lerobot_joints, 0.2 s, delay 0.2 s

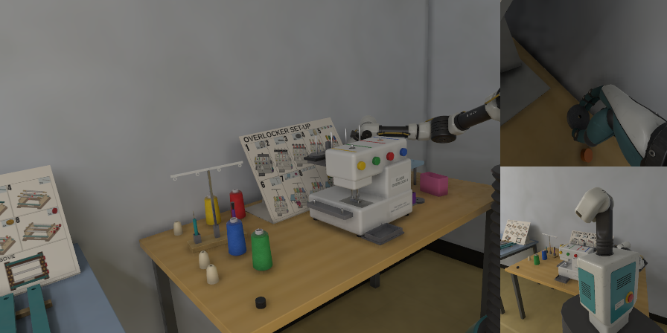R joints 26 62 64 39 -60 30, 455 -744 792, 2 -1 -100, 66 -75 2, 47, tips 15 16 124, 24 78 125, 6 77 125, -10 42 56, -22 42 51. Torso joints 222. Base. Camera 1021 994 1277, -5 -97 -25, -99 8 -10
{"j1.pos": 26.3, "j2.pos": 61.7, "j3.pos": 63.5, "j4.pos": 39.4, "j5.pos": -59.8, "j6.pos": 30.1, "grip.pos": 48, "thumb_x.pos": 15.1, "thumb_y.pos": 16.2, "thumb_z.pos": 124.3, "index_x.pos": 23.7, "index_y.pos": 78.3, "index_z.pos": 125.2, "middle_x.pos": 6.1, "middle_y.pos": 77.2, "middle_z.pos": 125.1, "ring_x.pos": -9.7, "ring_y.pos": 41.9, "ring_z.pos": 56.0, "little_x.pos": -21.9, "little_y.pos": 42.0, "little_z.pos": 50.6, "t1.pos": 222.1, "forward.pos": 0.0, "left.pos": 0.0, "turn_left.pos": 0.0}

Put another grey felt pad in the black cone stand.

{"j1.pos": 32.8, "j2.pos": 64.2, "j3.pos": 74.4, "j4.pos": 33.9, "j5.pos": -78.1, "j6.pos": 43.2, "grip.pos": 33, "thumb_x.pos": 16.1, "thumb_y.pos": 30.3, "thumb_z.pos": 122.2, "index_x.pos": 23.3, "index_y.pos": 70.8, "index_z.pos": 124.5, "middle_x.pos": 6.1, "middle_y.pos": 70.7, "middle_z.pos": 123.9, "ring_x.pos": -9.8, "ring_y.pos": 42.1, "ring_z.pos": 55.9, "little_x.pos": -21.6, "little_y.pos": 42.0, "little_z.pos": 50.4, "t1.pos": 222.1, "forward.pos": 0.0, "left.pos": 0.0, "turn_left.pos": 0.0}
